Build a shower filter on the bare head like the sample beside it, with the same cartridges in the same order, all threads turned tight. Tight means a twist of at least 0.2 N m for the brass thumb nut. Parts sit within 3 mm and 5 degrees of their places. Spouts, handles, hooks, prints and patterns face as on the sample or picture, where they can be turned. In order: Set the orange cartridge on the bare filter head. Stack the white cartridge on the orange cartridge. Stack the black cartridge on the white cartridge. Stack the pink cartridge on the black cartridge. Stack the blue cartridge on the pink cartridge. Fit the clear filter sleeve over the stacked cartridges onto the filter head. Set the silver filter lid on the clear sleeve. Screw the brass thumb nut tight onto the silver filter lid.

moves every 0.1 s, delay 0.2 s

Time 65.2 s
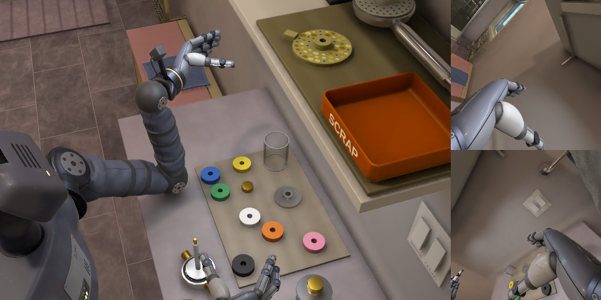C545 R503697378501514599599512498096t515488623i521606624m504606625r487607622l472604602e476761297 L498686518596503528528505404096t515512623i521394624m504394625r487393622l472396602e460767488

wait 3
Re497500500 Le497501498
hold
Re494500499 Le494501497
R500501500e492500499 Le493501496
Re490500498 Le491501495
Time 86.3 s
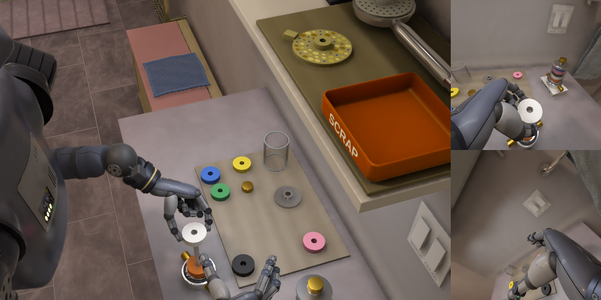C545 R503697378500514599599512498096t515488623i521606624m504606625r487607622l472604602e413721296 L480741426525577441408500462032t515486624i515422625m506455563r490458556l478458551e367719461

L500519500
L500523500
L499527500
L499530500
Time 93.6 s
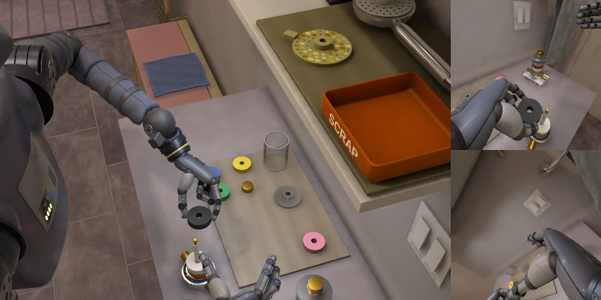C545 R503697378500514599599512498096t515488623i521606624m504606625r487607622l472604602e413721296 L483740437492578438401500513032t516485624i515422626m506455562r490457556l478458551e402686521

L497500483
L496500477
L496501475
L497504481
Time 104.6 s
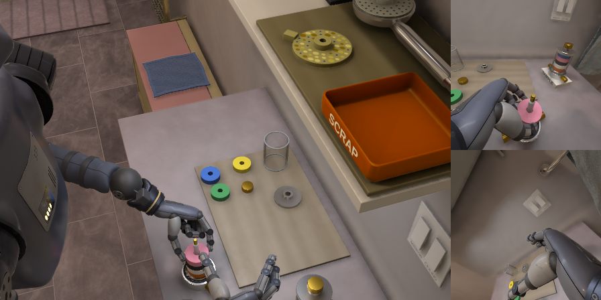C545 R503697378500514599599512498096t515488623i521606624m504606625r487607622l472604602e413721296 L480759425526574438408500462033t514486624i515422626m506455562r490457556l478458551e370717475

L497496507t500504500i500496500
L495494510500498500500t500510500i500490500m500501505r500500503l501502502
L494492513500496500500t500508500m500502507r500501504l500501503
L492490522500492501500m500501508r500502507l501502506
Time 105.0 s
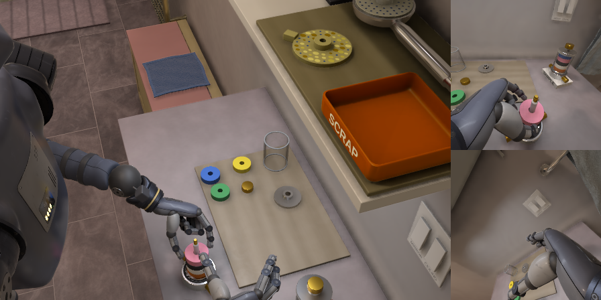C545 R503697378500514599599512498096t515488623i521606624m504606625r487607622l472604602e413721296 L479758426526574438408500462037t514489624i515419626m506455562r490457556l478458551e369716476

L491490531500488501500t501501500m500500506r500501504l500501504e479488495
L494497539501486500500m500500504r500499503l500500502e481490491
L499505544501484500500m500500503r500500502l500500502e487495488
L502510546501484501500r500500502e492499487
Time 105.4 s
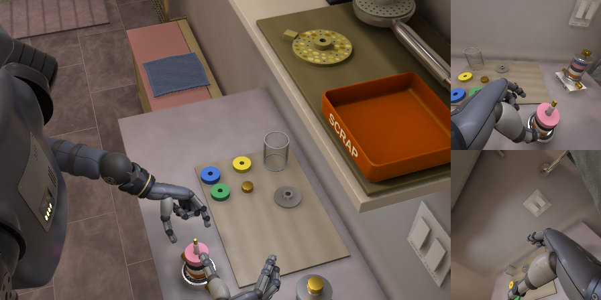C545 R503697378500514599599512498096t515488623i521606624m504606625r487607622l472604602e413721296 L476754438534575443414499449048t515497624i515410626m506456572r490459562l478461557e362712475

L502511546501484501500e496502486
L502512546501484501500r500501501l501500501
L502511546501484501500r500501501l501500501
L503511546501484500500r500501501
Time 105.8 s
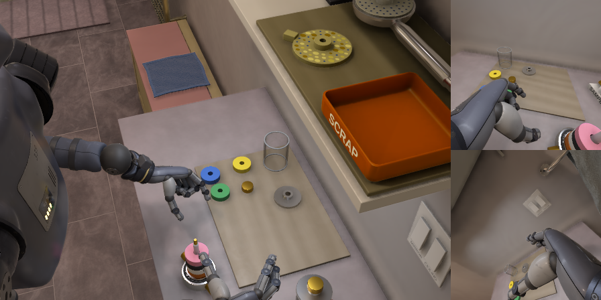C545 R503697378500514599599512498096t515488623i521606624m504606625r487607622l472604602e413721296 L477758459546576453429499429048t515496624i515410626m506456574r490459565l478461558e358710471

L503511546501484500500
L502511546501484501500
L502511545501483501500e514511494
L503511543501484501500e514509501
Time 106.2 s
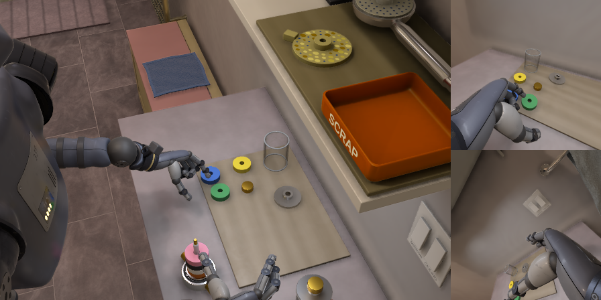C545 R503697378500514599599512498096t515488623i521606624m504606625r487607622l472604602e413721296 L479763478554576465446500416048t515496624i515410626m506456574r490460566l479461559e360714465

L503510540501486501500
L502507530501490501500
L501504518500493501500
L500502508500496500500
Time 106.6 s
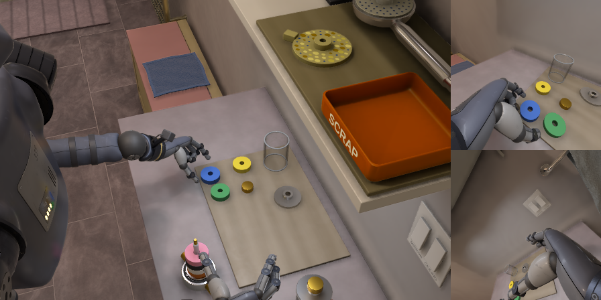C545 R503697378500514599599512498096t515488623i521606624m504606625r487607622l472604602e413721296 L481768499560578480468500405048t515496624i515410626m506456574r490460566l479461559e367718464

hold
hold
hold
L505505499e504501506
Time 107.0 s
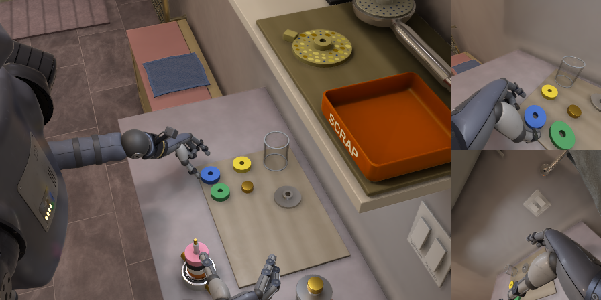C545 R503697378500514599599512498096t515488623i521606624m504606625r487607622l472604602e413721296 L481769503561578483473500404048t515496624i515410626m506456574r490460566l479461559e369720462

L510510498e508502509
L511514498e511504504
L509516498
L505515498
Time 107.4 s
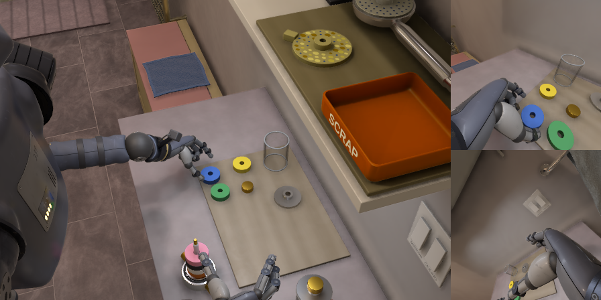C545 R503697378500514599599512498096t515488623i521606624m504606625r487607622l472604602e413721296 L483771502561578483473500404048t515496624i515410626m506456574r490460566l479461559e371720464

L501512499e504502501
L500507500
hold
hold
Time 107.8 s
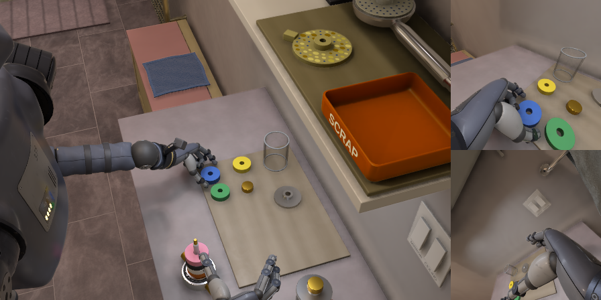C545 R503697378500514599599512498096t515488623i521606624m504606625r487607622l472604602e413721296 L486778502561578483473500404048t515496624i515410626m506456574r490460566l479461559e374722463

hold
Lt500496500i500503500
Lt500488500i500510500
Li500510500
L499500500t500490500i500510500
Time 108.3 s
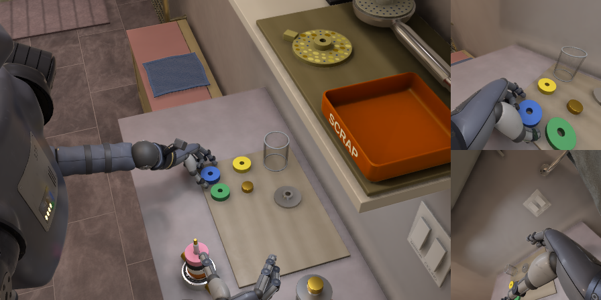C545 R503697378500514599599512498096t515488623i521606624m504606625r487607622l472604602e413721296 L486778502561578483473500404048t515496624i515410626m506456574r490460566l479461559e375722464

Lt500497500i500503500
Lt500493499i501507499m500500498r500500498l500500498
Lt501487498i502512498m500500497r500500497
Li501513498m500500497r500500497l501500497
L500499500t501485498i501515498m500500497r500500497
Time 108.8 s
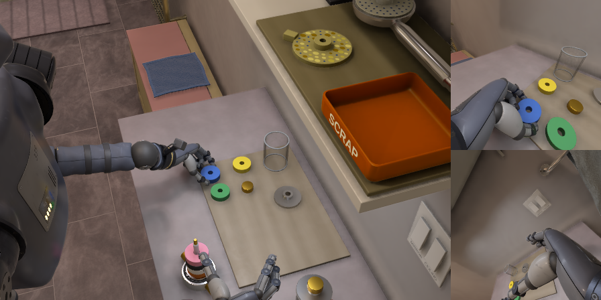C545 R503697378500514599599512498096t515488623i521606624m504606625r487607622l472604602e413721296 L486778502561578483473500404032t515485625i515421626m506456574r490460565l479461559e374722464

L500492500500502500500m500500497r500500497l501499498
L500484499500504500500m500500497r500500497l500500498
L499478492500508500500m500500497r500500497l500500498
L498474482500512500500
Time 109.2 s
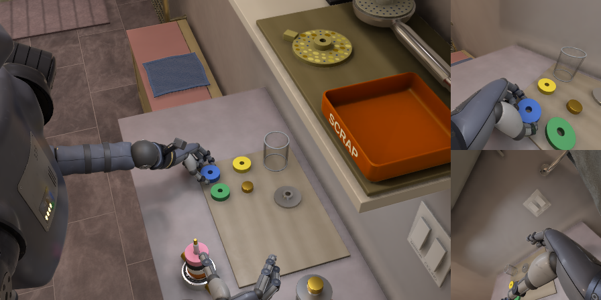C545 R503697378500514599599512498096t515488623i521606624m504606625r487607622l472604602e413721296 L486777502561578482472500404030t515484624i515422625m506456569r490460561l479460556e374722465

L495475469500513500500m500500497r500499498l500499498
L494478460500514500500e483485513
L494479457500514500500m500500497r500499498l500499498e485485513
L494480456500514500500e488486513
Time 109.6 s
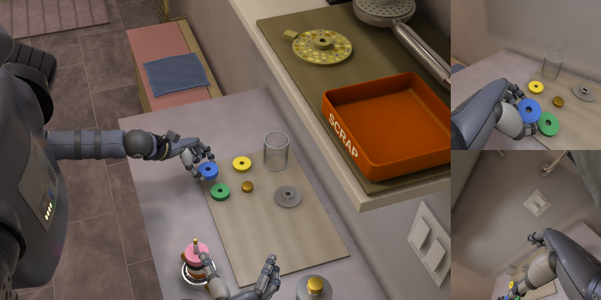C545 R503697378500514599599512498096t515488623i521606624m504606625r487607622l472604602e413721296 L484766493557578473457500410030t515484624i515422625m506456566r490460558l479460553e367716473

L495481456500515500500
L495480457500515500500m500499499r499498499l500499499
L494480457499515500500
L494480457499515500500
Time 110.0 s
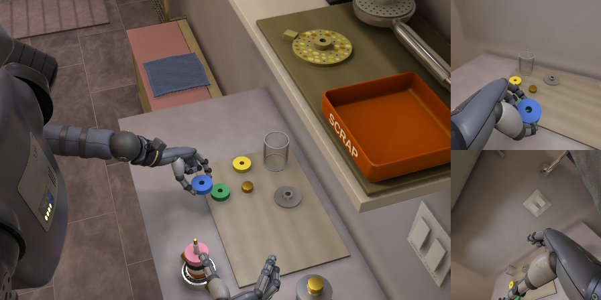C545 R503697378500514599599512498096t515488623i521606624m504606625r487607622l472604602e413721296 L481757473549578462439500421030t515484624i515422625m506456563r490459557l478459551e362710478

L495480457500515500500
L495480457500514500500e506497513
L495481459499513500500e509499513
L495483463499513500500
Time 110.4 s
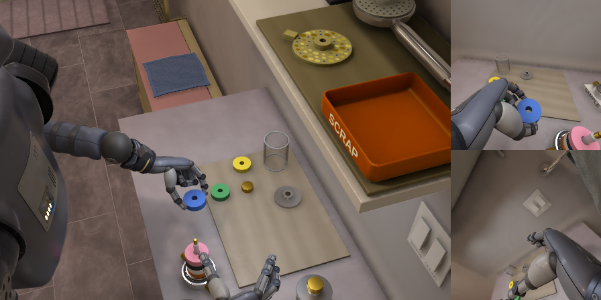C545 R503697378500514599599512498096t515488623i521606624m504606625r487607622l472604602e413721296 L478748454539578452423500437031t515484624i515422625m506455563r490457556l478458551e362707483

L497487472500510500500
L498492482500506500500
L499496491499503500500
hold
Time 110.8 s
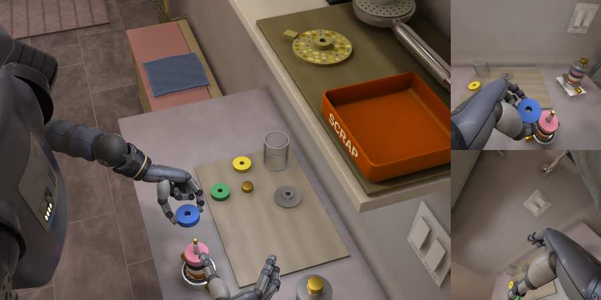C545 R503697378500514599599512498096t515488623i521606624m504606625r487607622l472604602e413721296 L475741438530578445412500452031t515484624i515422625m506455563r490457556l478458551e366708487

hold
hold
L503500493
L506500486
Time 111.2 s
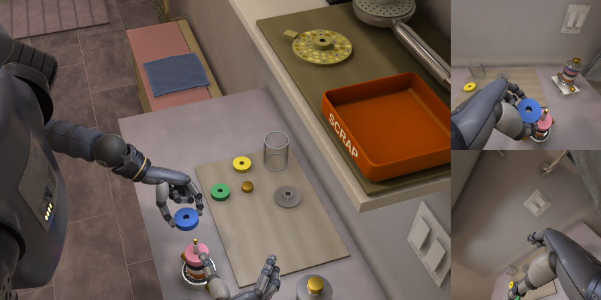C545 R503697378500514599599512498096t515488623i521606624m504606625r487607622l472604602e413721296 L475740435529578444411500454031t515484624i515422625m506455563r490457556l478458551e367708487

L509500480
L510500478
L509503482
L506507488
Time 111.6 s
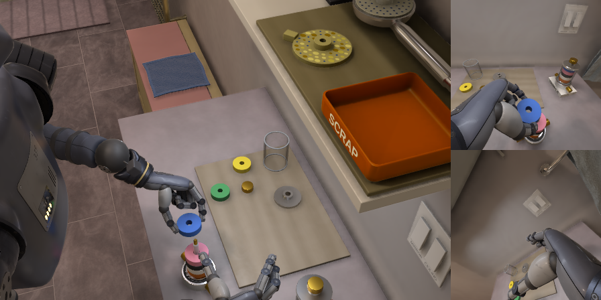C545 R503697378500514599599512498096t515488623i521606624m504606625r487607622l472604602e413721296 L477740430529578444411499454031t515484624i515422625m506455563r490457556l478458551e369713482

L502511495
L500513499
L500514500
L500514500
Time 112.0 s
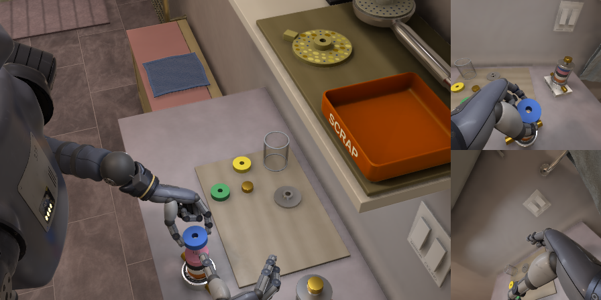C545 R503697378500514599599512498096t515488623i521606624m504606625r487607622l472604602e413721296 L480743424529578444411500454031t515484624i515422625m506455563r490457556l478458551e372717476

L500517500
L500518500e499499501
L499515500e499499501
L500510501
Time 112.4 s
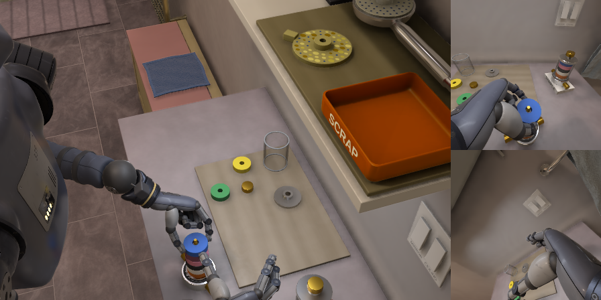C545 R503697378500514599599512498096t515488623i521606624m504606625r487607622l472604602e413721296 L480750424529578444411500454031t515484624i515422625m506455563r490457556l478458551e371717474

L500505500
hold
hold
hold
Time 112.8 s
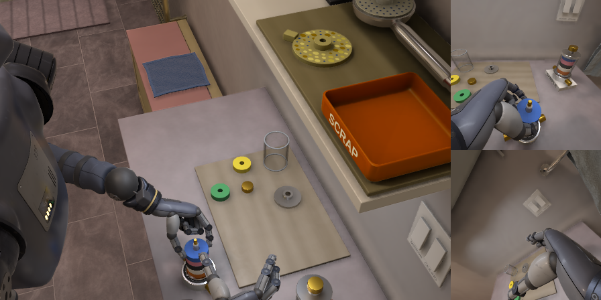C545 R503697378500514599599512498096t515488623i521606624m504606625r487607622l472604602e413721296 L480755424529578444411500454031t515484624i515422625m506455563r490457556l478458551e371717475

Lt501492499i500507499
L500500500500499500500t501500500i500501500
Lt500502500i500499500
L499500501500501500500t500503500i501497500
L498498504t499503500i500496500
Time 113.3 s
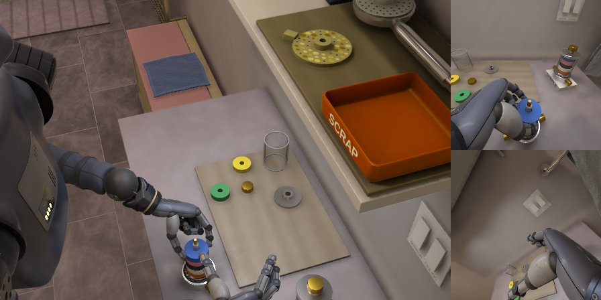C545 R503697378500514599599512498096t515488623i521606624m504606625r487607622l472604602e413721296 L480755424529578444411500453032t515485624i515421625m506455563r490457556l478458551e371717474

L497496507t500507500i500493500m500501503r500501502l500501501
L494493510500499499500t500515500i500486500m500501507r501503503l501503503
L493491515500497499500t500515500i500486500m500502507r500502506l500501504
L494489525500494499500m500500506r500501504l500501503
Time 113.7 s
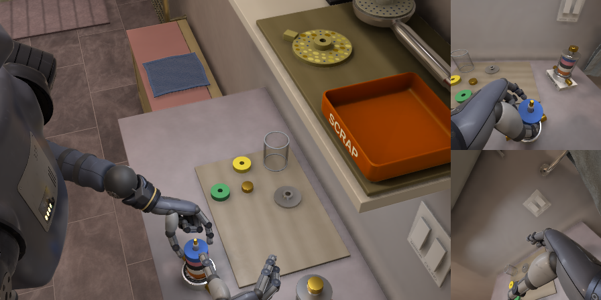C545 R503697378500514599599512498096t515488623i521606624m504606625r487607622l472604602e413721296 L479754426529578444411499454039t515490624i515416625m506456563r490458556l478458551e370716476

L498488534499492499500m500500505r500500503l501501505
L509492539499491499500i500499500r500500502
L520499543499490499500r500500502l501500504e510500513
L526502544499490499500r500500502l500500502
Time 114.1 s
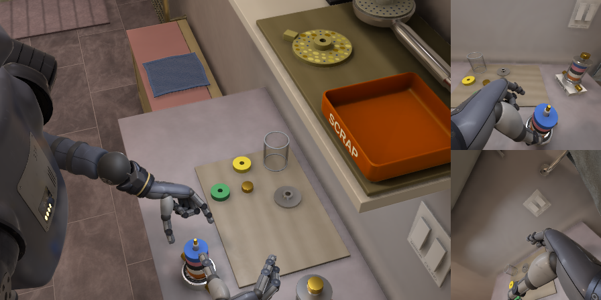C545 R503697378500514599599512498096t515488623i521606624m504606625r487607622l472604602e413721296 L477749436534577446415501447060t515504624i515402625m506457572r490460562l478461556e365711480

L527502543499490499500r500500502
L526501542499490499500r500500502
L525501542500490499500m500500501
L526501542500490499500
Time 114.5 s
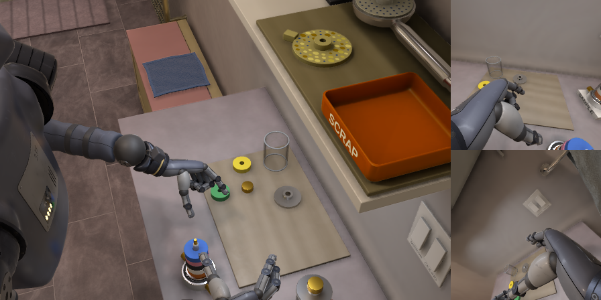C545 R503697378500514599599512498096t515488623i521606624m504606625r487607622l472604602e413721296 L488749456543575450424501435060t515505624i515401625m506457574r490460565l479461559e370712485

L526501542499490499500e522505509
L526501542499490499500
L526501543500490499500
L526501542500490499500
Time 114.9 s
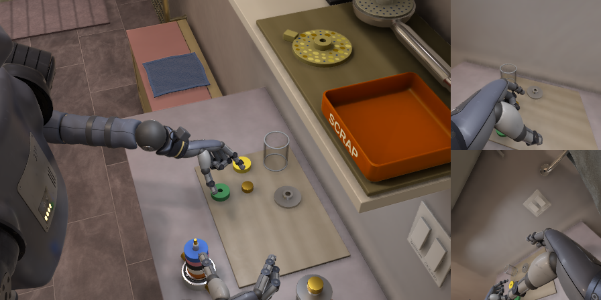C545 R503697378500514599599512498096t515488623i521606624m504606625r487607622l472604602e413721296 L499750472550574456433501426060t515505624i515401625m506457574r490460566l479461560e379714489

L526501541499490499500
L526501542499490499500
L526502542499490499500e528501506
L524502540499491499500
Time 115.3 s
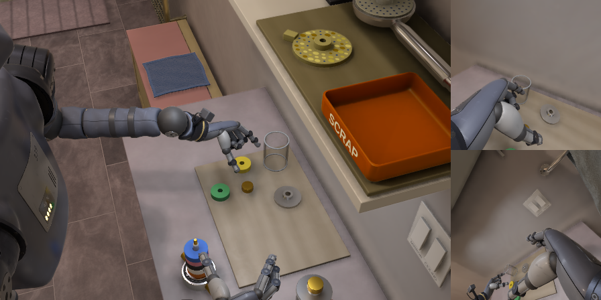C545 R503697378500514599599512498096t515488623i521606624m504606625r487607622l472604602e413721296 L511750491558573463445501417060t515505624i515401625m506457575r490460566l479461560e390717491

L522501536500492499500
L517500527500493499500
L511499518500495499500
L505500509
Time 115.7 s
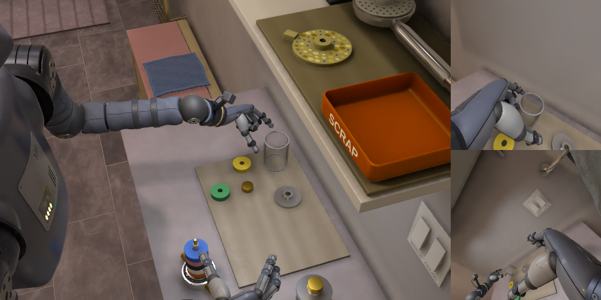C545 R503697378500514599599512498096t515488623i521606624m504606625r487607622l472604602e413721296 L524751511564571470458500409060t515505624i515401625m506457575r490460566l479461560e402717493

L501500502
hold
hold
L505505497
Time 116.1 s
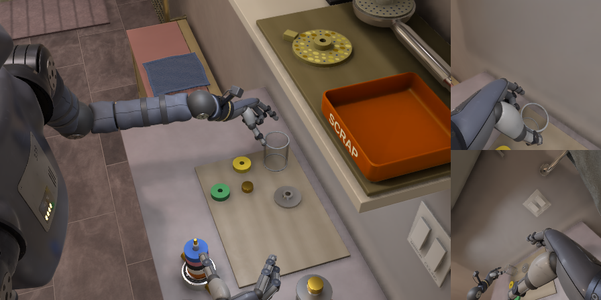C545 R503697378500514599599512498096t515488623i521606624m504606625r487607622l472604602e413721296 L527751516566570473462500407060t515505624i515401625m506457575r490460566l479461560e406717493

L509510495
L510514495
L509516496
L505515498
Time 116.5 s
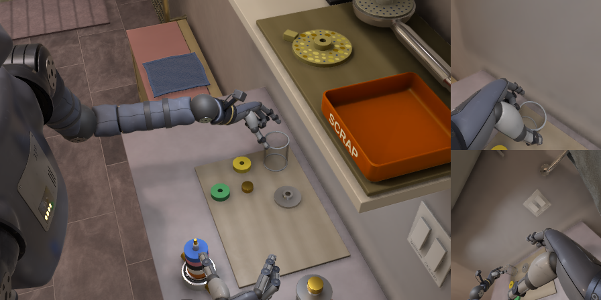C545 R503697378500514599599512498096t515488623i521606624m504606625r487607622l472604602e413721296 L530754515566570473462500407060t515505624i515401625m506457575r490460566l479461560e408718491

L501512500
L499507500
hold
hold
